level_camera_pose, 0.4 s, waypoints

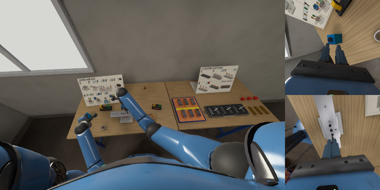R -137 723 395, 0 100 0, -2 0 100, 4. L -460 746 315, -40 71 58, 42 71 -57, 22. Base. Camera 889, 0 80 60, 100 0 0
R466681349500600500498500600004 L385686329460571558542571443022 B500500500

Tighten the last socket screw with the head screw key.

R466679349501600500527500596000 L385687329 B499499500
